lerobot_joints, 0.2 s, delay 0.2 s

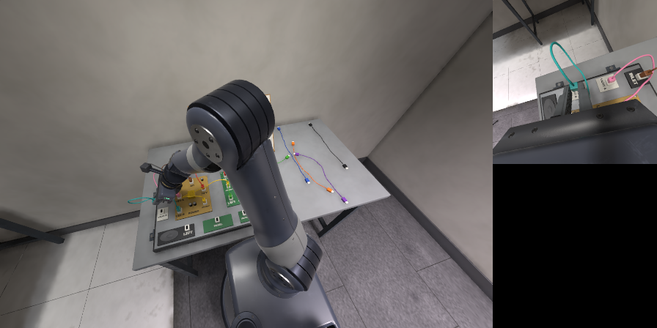R joints -37 33 100 62 36 -100, 379 386 156, 1 65 -76, 100 -2 -1, 15. Torso joints 502. Base. Head -15 51. Camera 14 135 722, 61 -16 -78, -26 -97 0
{"j1.pos": -37.1, "j2.pos": 33.1, "j3.pos": 100.2, "j4.pos": 61.7, "j5.pos": 35.8, "j6.pos": -99.9, "grip.pos": 13, "t1.pos": 502.3, "forward.pos": 0.0, "left.pos": 0.0, "turn_left.pos": 0.0, "pan.pos": -15.0, "tilt.pos": 50.9}

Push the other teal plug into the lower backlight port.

{"j1.pos": -36.9, "j2.pos": 40.6, "j3.pos": 100.5, "j4.pos": 74.0, "j5.pos": 34.2, "j6.pos": -115.7, "grip.pos": 0, "t1.pos": 502.4, "forward.pos": 0.0, "left.pos": 0.0, "turn_left.pos": 0.0, "pan.pos": -14.9, "tilt.pos": 50.9}
